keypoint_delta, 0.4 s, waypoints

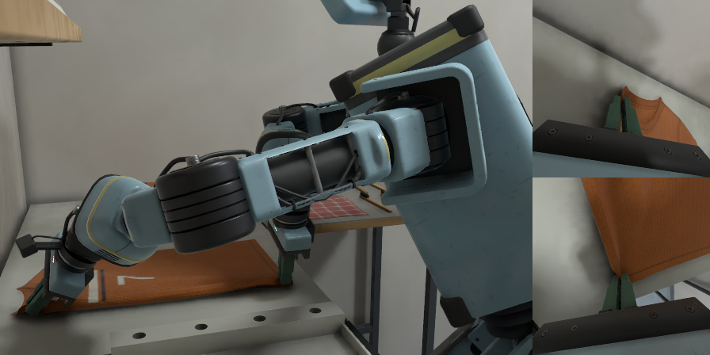R 30 430 1014, -6 97 23, -27 -24 93, 4. L -394 426 896, -65 74 19, -24 -43 87, 5. Base. Camera 1251, 0 23 97, 100 1 0

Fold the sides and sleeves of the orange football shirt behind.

R500496499510505468499501506 L501494497498499507507510473 B500500500
